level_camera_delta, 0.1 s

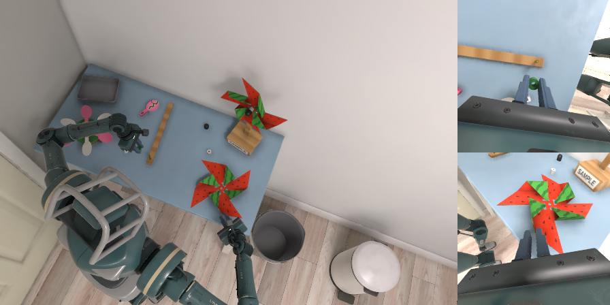R 111 1557 368, -30 62 72, 77 -28 57, 11. L -267 1519 658, 26 96 -9, -32 0 -95, 19. Base. Camera 1612, 8 92 39, 100 -8 0

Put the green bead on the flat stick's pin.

L516502494500500500481 B500500500
